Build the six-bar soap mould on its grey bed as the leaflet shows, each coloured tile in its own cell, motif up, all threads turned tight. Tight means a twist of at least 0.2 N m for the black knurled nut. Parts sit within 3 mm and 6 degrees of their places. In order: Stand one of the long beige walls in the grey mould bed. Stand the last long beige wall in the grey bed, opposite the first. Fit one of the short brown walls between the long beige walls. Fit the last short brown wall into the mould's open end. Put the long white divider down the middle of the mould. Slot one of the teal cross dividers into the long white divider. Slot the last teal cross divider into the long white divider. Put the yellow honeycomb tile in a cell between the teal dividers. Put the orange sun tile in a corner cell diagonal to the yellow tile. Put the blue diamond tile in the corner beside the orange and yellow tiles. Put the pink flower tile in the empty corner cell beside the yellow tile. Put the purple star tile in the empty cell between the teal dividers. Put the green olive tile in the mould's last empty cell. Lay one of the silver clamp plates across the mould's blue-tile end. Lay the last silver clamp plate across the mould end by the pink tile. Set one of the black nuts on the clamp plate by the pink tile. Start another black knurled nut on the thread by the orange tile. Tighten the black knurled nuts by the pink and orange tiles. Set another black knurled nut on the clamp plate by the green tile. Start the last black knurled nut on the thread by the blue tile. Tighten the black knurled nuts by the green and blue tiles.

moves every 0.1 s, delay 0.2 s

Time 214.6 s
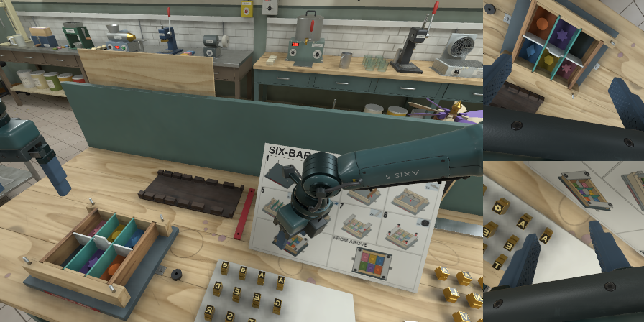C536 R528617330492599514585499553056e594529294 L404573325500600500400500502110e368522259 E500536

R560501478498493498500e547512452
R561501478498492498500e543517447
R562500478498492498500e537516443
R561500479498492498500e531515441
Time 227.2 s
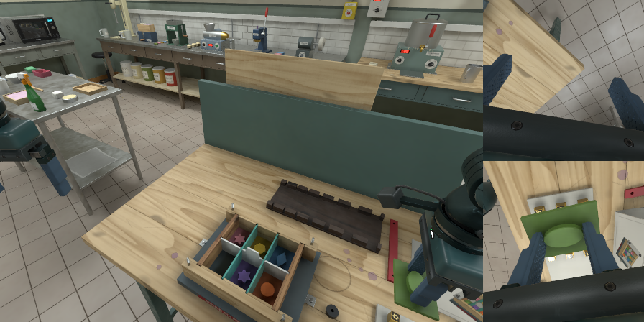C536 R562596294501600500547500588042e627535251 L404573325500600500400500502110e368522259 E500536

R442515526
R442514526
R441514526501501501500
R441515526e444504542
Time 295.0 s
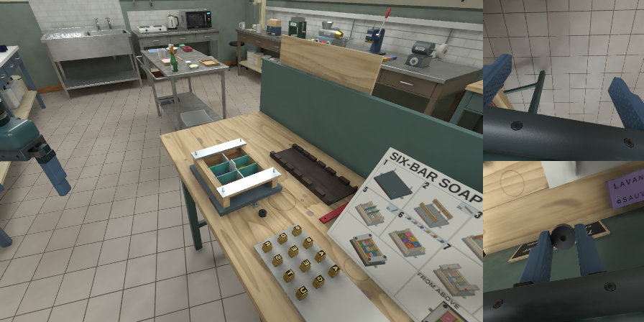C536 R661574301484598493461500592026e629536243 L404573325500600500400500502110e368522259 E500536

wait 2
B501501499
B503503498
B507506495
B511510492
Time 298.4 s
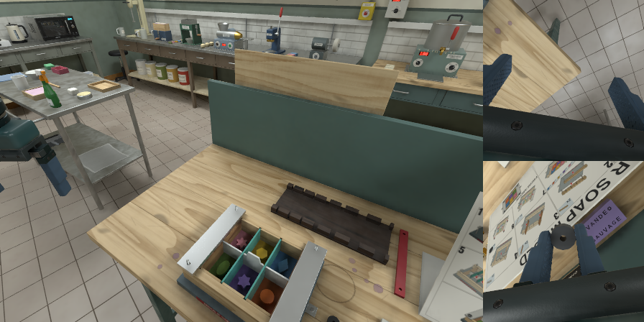C536 R661574300484598493461501592026e630535243 L404573325500600500400500502110e369522257 E500536

B514513490
B511510492
B507507495
hold
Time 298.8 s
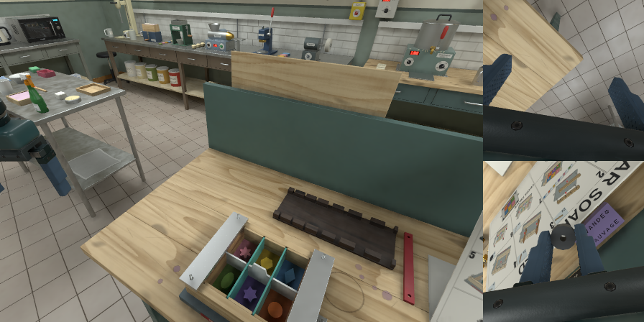C536 R661574301484598493461501592026e629535243 L404573325500600500400500502110e368522258 E500536

hold
hold
hold
hold
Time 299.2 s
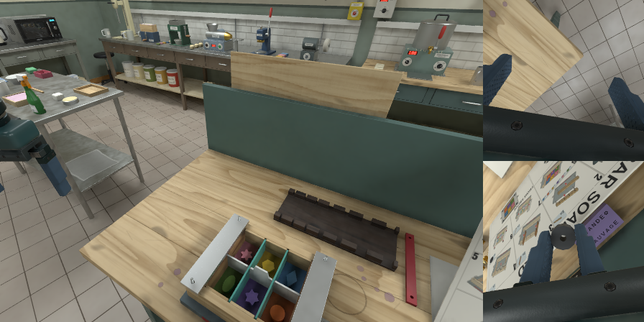C536 R661574301484598493461501592026e628535244 L404573325500600500400500502110e368522259 E500536

hold
hold
R494500499
R485501499
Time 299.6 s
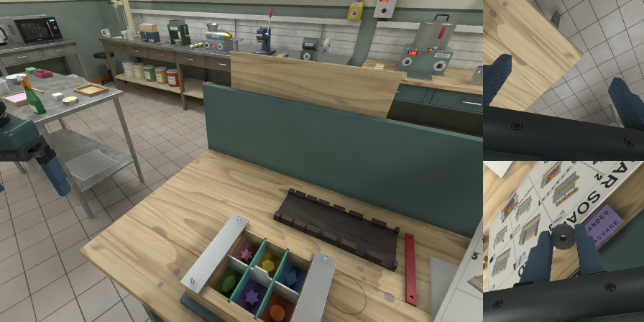C536 R661574301484598493461501592026e629535244 L404573325500600500400500502110e368522259 E500536

R473505498
R462509498
R450512497500501500500
R441513497
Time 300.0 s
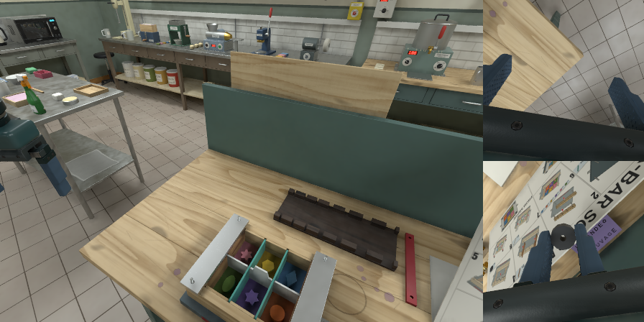C536 R652575300485599493461501592026e629537239 L404573325500600500400500502110e368522259 E500536

R436515497500501501500
R435515497
R435515496
R436515496500501501500
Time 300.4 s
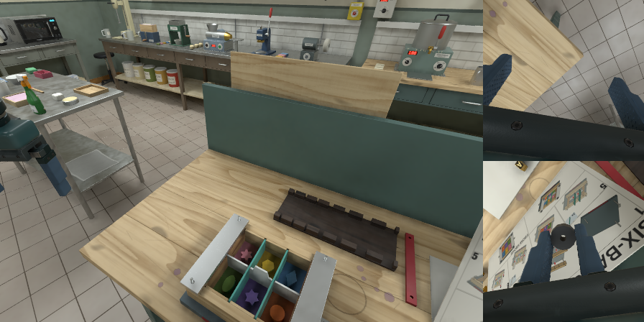C536 R627581300485599493462501593026e630542231 L404573325500600500400500502110e368522259 E500536

R436515497
R435515498500501501500
R435516501
R437516506500501501500e496487533
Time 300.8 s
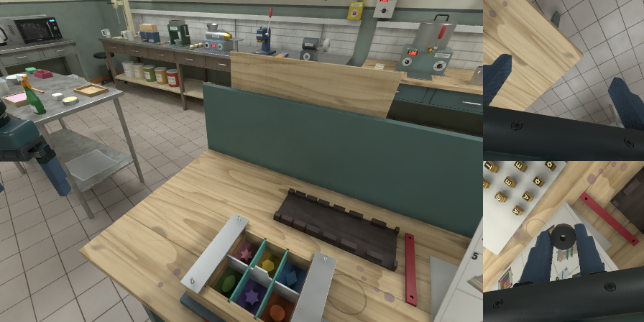C536 R600587299485599494463500593026e630542230 L404573325500600500400500502110e368522259 E500536

R440516514e492482545
R442515521500501501500e486480555
R443516528e479482561
R444516534500501501500e472485563
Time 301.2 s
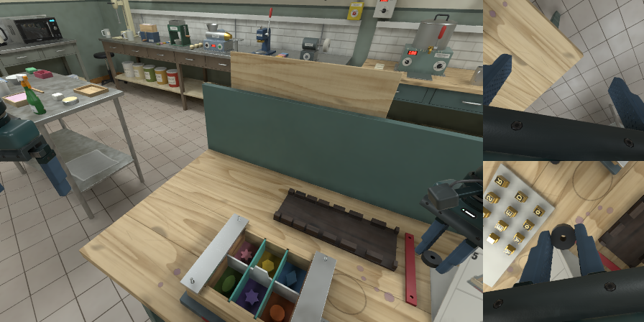C536 R573594303485599494464501593026e628537244 L404573325500600500400500502110e368522259 E500536

R445516536e465490562
R446516537501501501500e461495557
R445516537501502501500e456499553
R445516537
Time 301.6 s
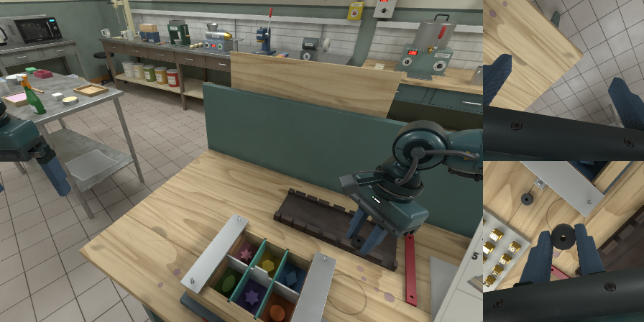C536 R550601317484598493465501594026e617531271 L404573325500600500400500502110e368522259 E500536

R445515538
R445516538501501501500
R445516537
R445516537501501500500
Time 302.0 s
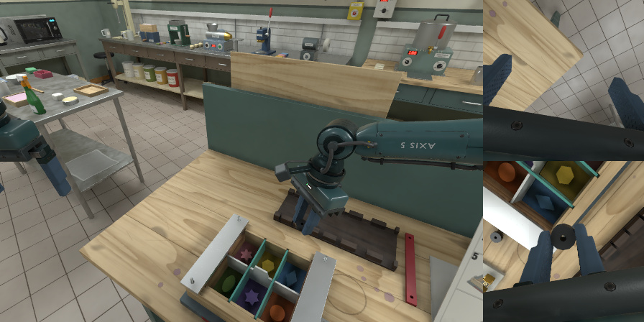C536 R528608333484598493467501594026e598532292 L404573325500600500400500502110e368522259 E500536

R449517535501501500500
R453518532501501501500
R463517525501501501500
R473515519
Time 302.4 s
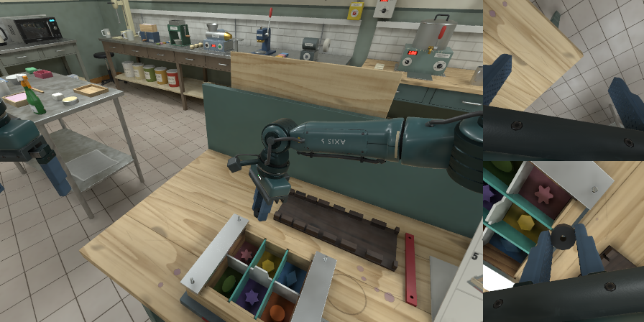C536 R506615348484598493468501595026e573539305 L404573325500600500400500502110e368522259 E500536

R485512511
R493509505
R498505502
hold
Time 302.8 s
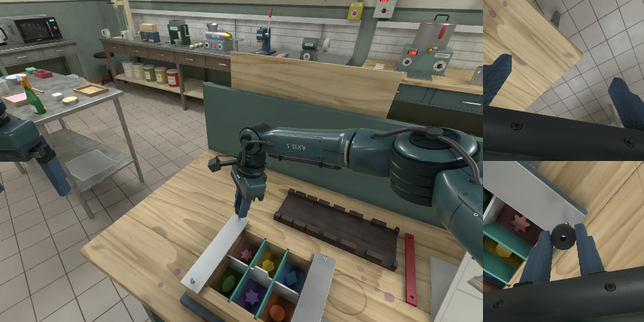C536 R497621355483598494469500595026e558546307 L404573325500600500400500502110e368522259 E500536

hold
hold
R499502500
R499503500
R500505500
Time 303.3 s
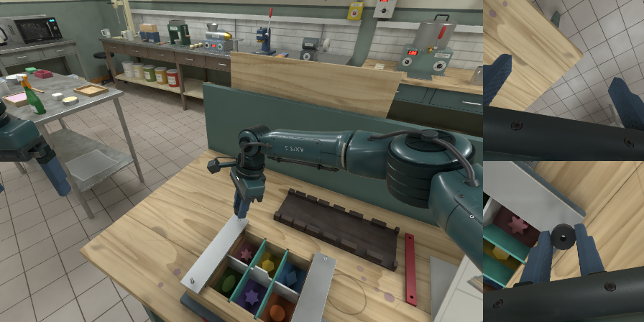C536 R496622355483598494469500595026e557547307 L404573325500600500400500502110e368522259 E500536

R500506500
R499507499
R499507499
R500507500
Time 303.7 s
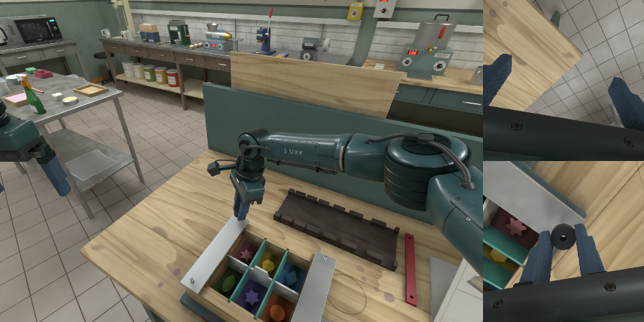C536 R496624355483598494469500595026e556548307 L404573325500600500400500502110e368522259 E500536

R500507500
R500506500
R500504500
hold
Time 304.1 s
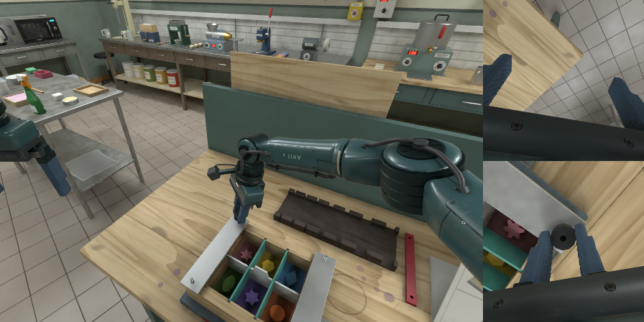C536 R496627355483598494469500595026e555550307 L404573325500600500400500502110e368522259 E500536

R500501501
hold
hold
R500502501500501500510
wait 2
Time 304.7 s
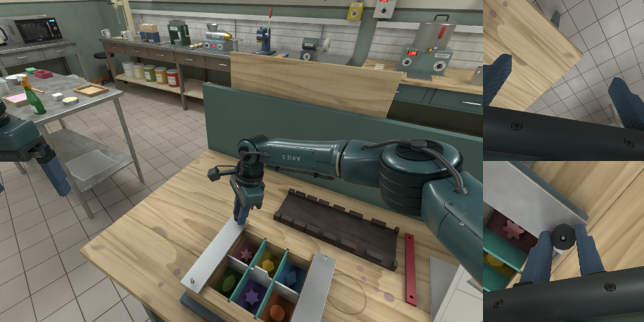C536 R496627355483598494469500595026e555550307 L404573325500600501400500502110e368522259 E500536

hold
R500496500
R500490500
R500479500
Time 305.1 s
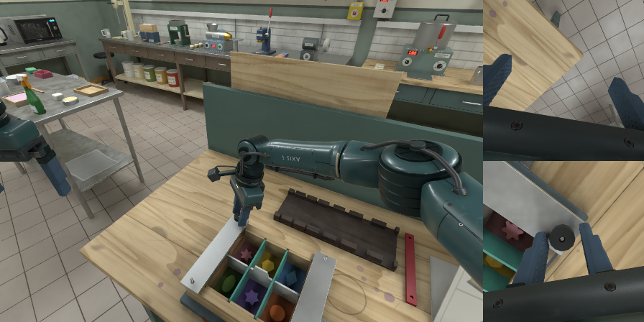C536 R496628355483598494469500595036e555550307 L404573325500600500400500502110e368522259 E500536

R500468499e505478501
R500460499
R500457500
R500456500500499499500
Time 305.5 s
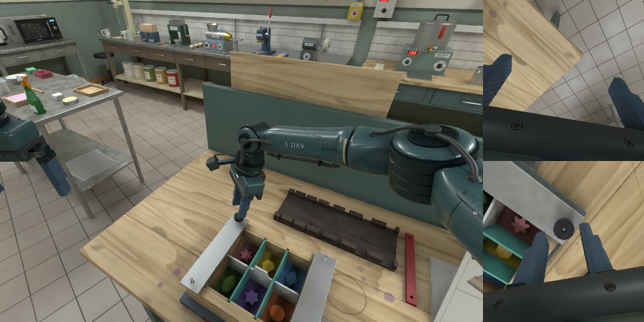C536 R496617355483598494470500595036e557545307 L404573325500600500400500502110e368522259 E500536

R500456499
R500455499500500500500
R500455500
R500457500
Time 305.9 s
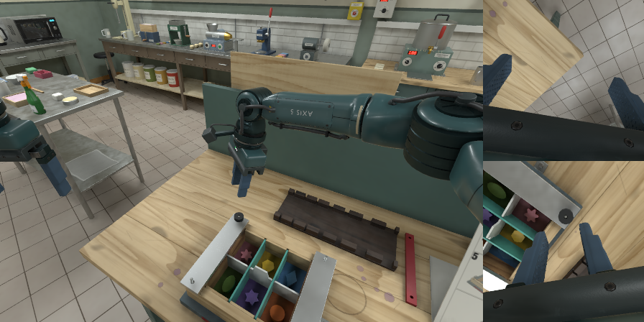C536 R496598355484599495469500595036e559535307 L404573325500600500400500502110e368522259 E500536

R500459499
R500465499
R500476500
R500486500
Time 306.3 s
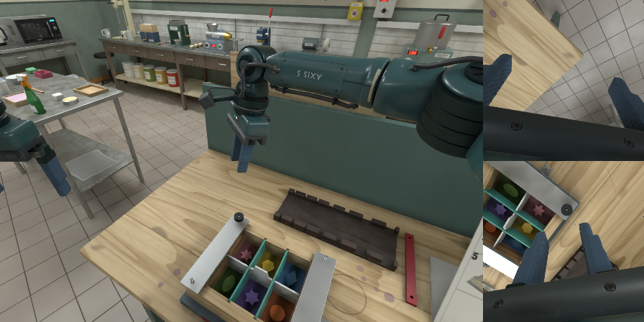C536 R496580355483598495469500595036e559526306 L404573325500600500400500502110e368522259 E500536

hold
hold
hold
B500498497
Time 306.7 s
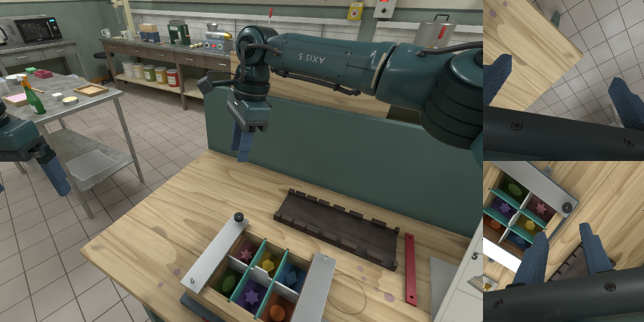C536 R496574355483598495469500595036e558523305 L404573325500600500400500502110e368522259 E500536

B499493490
B499485479
B498478469
B498472461
B498469457
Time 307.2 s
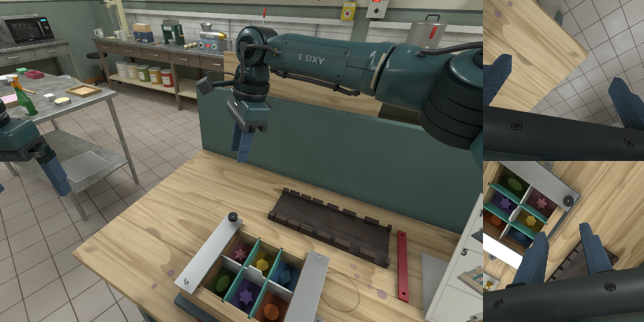C536 R496575355484599495469500595036e559523305 L404573325501600500400501502110e369522259 E500536

B497467455
B497469456
B497472461
B498478468
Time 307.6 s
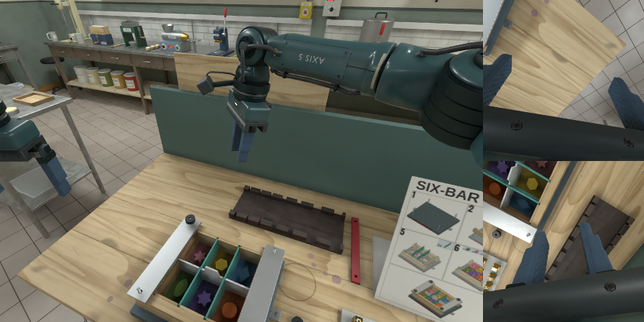C536 R496575355483598495469500595036e558523305 L404573325500600500400500502110e368522259 E500536

B499484477
B500492488
B500496493
B502493488
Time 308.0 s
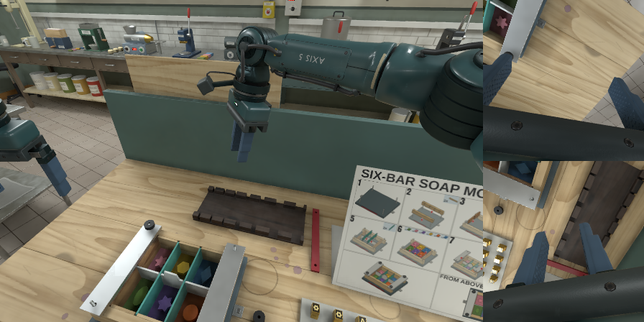C536 R496575355483598495469500595036e558523305 L404573325500600500400500502110e367522259 E500536

B503484476
B505476465
B505471457
B506468452
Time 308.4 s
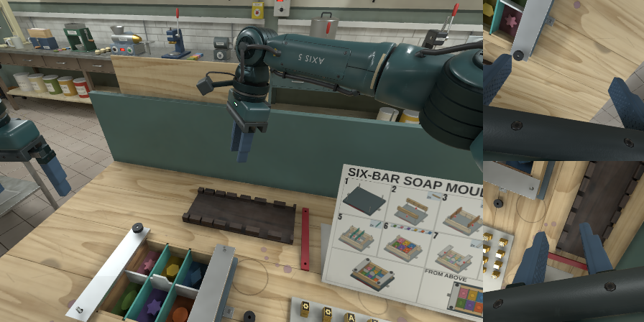C536 R496575355484599495469500595036e559523305 L404573325501600501400501502110e369522259 E500536

B505467452
B505470455
B505474461
B504481470
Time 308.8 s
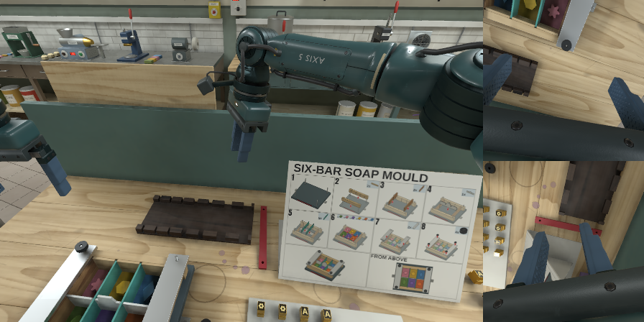C536 R496575355483598495469500595036e558523305 L404573325500600500400500502110e368522259 E500536

B502488482
hold
hold
hold
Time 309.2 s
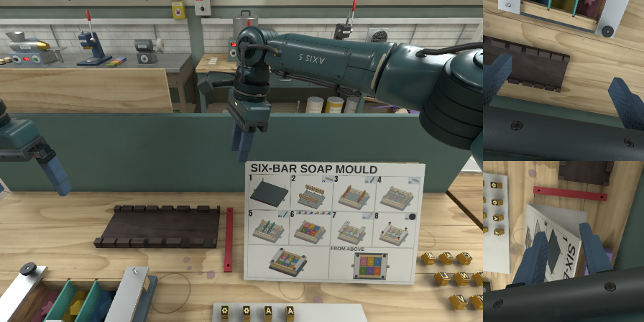C536 R496575355483598495469500595036e558523305 L404573325500600500400500502110e367521259 E500536

hold
hold
hold
hold
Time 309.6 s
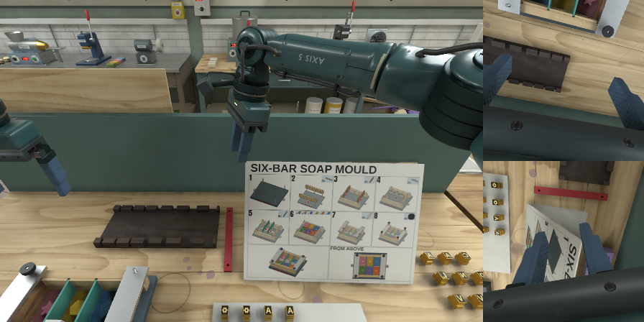C536 R496575355483598495469500595036e558523305 L404573325500600500400500502110e368522259 E500536

R505500496500500500505
R513501492
R525505486500500499500
R534509480
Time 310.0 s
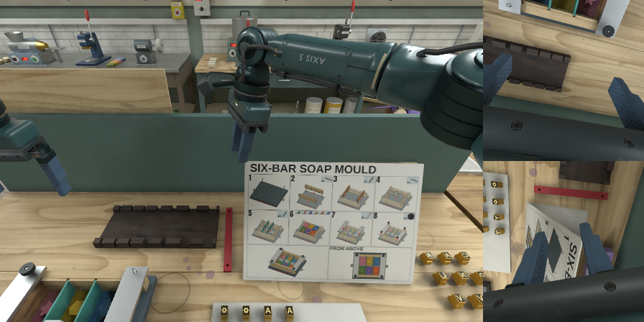C536 R497575354483598495469500595041e560522305 L404573325500600500400500502110e368522259 E500536

R544512474501499499500
R552514469501499498500
R555516466
R556516466500500498500e555503470
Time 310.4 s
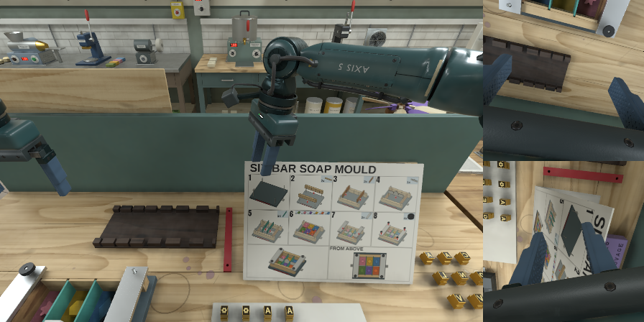C536 R510578346485599495469500595041e577522301 L404573325500600500400500502110e368522259 E500536

R556516466500500498500e551504466
R556516466500499498500e549508462
R557516466500499498500e546512458
R557516466500499497500e542513454
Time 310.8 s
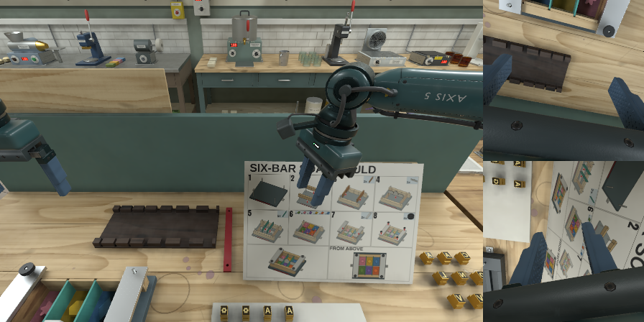C536 R534585331487599497468499595041e601524288 L404573325500600500400500502110e368522259 E500536

R556516466e538516450
R557516467500500498500e534519446
R558516471500500498500e529520444
R559517476500499498500
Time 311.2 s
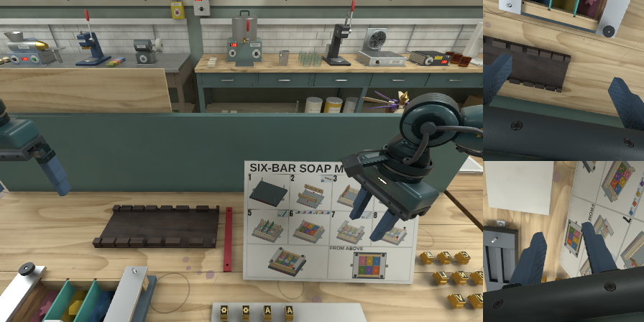C536 R557591316489599497467499594041e619529268 L404573325500600500400500502110e368522259 E500536

R561517484500499497500
R563516491
R565516499500500497500
R565516504
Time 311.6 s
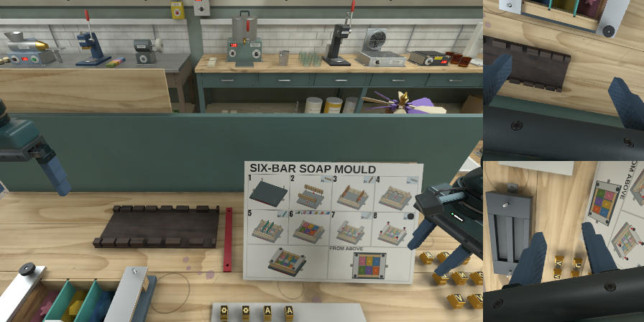C536 R582599305492600498466499594041e629539244 L404573325500600500400500502110e368522259 E500536

R566516506500500498500
R566516507500500498500
R567516507501499497500
R566516507501499497500
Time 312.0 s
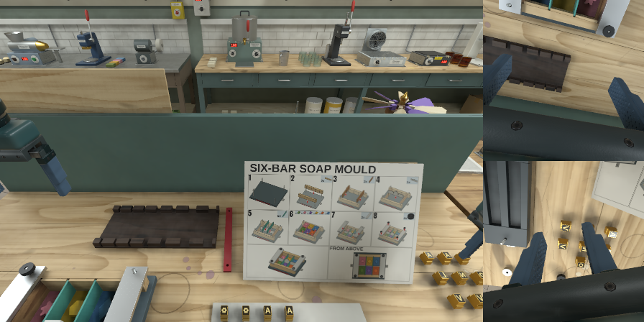C536 R610605304494600498466500594041e630543233 L404573325500600500400500502110e368522259 E500536

R566516508
R564517508501500498500
R557519507501500497500
R548521506e496497525
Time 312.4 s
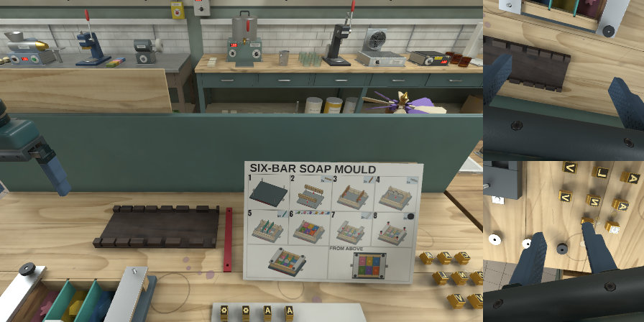C536 R638612306497600499466500594041e630543234 L404573325500600501400500502110e368522259 E500536

R535526505e496498526
R523528505501500498500
R511534503
R504535502
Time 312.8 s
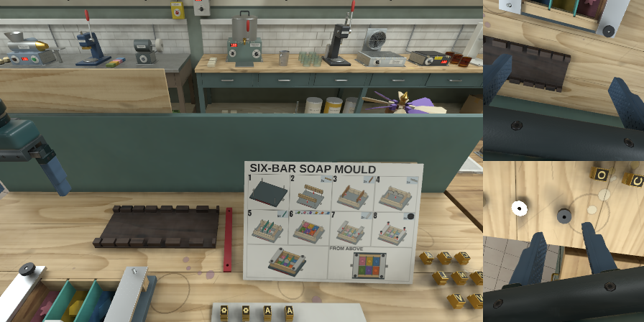C536 R659622308499600499465501594041e629542244 L404573325500600500400500502110e368522259 E500536

R501531501
R500525501
R500518501
R500511500
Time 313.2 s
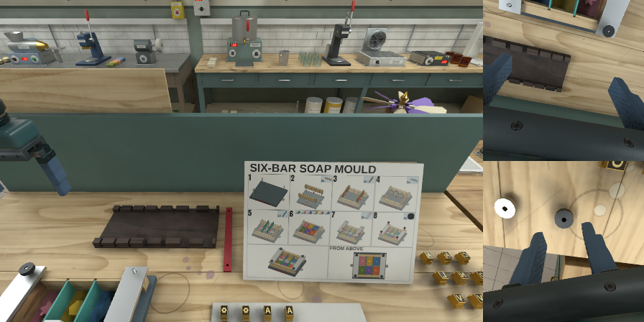C536 R662636308501600499465501594041e627546252 L404573325500600500400500502110e368522259 E500536

R500505500
R500502500
hold
hold
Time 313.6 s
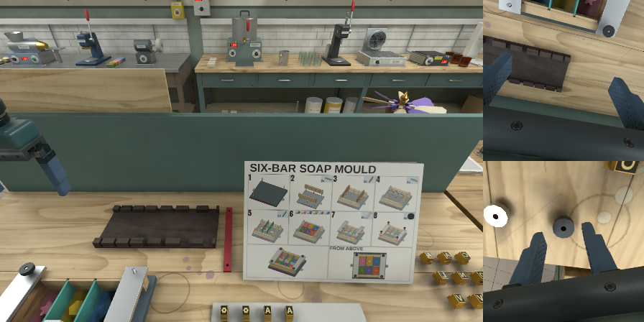C536 R662641308501600499465501594041e626548255 L404573325500600500400500502110e368522259 E500536

R500502500500501500500
R500504500500502501500
R500508501500503501500
R500510501
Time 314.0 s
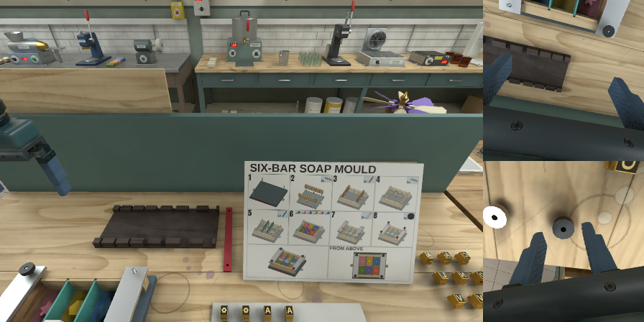C536 R662642308501600499466501594041e626548255 L404573325500600500400500502110e368522259 E500536

R500511501
R500510500
R500507500
R500505500
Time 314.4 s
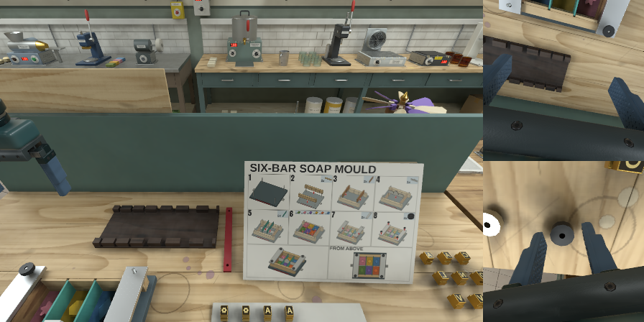C536 R662646308500600499468501595041e624551257 L404573325500600500400500502110e368522259 E500536

hold
hold
hold
R500500500500501500460
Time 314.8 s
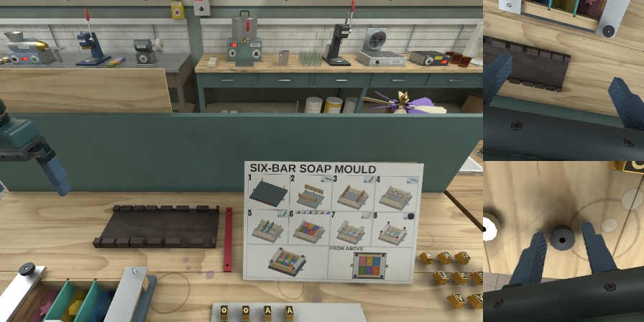C536 R662648308500600499468501595041e624552259 L404573325500600500400500502110e368522259 E500536

hold
hold
hold
hold
hold
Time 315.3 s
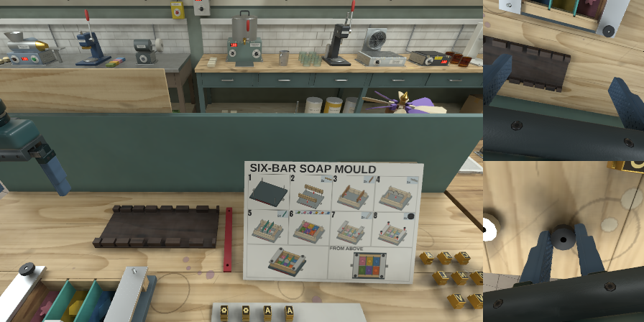C536 R662648308500600499469501595026e624552259 L404573325500600500400500502110e368522259 E500536

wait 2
R500494500
R500487499
R501476499
R500467500
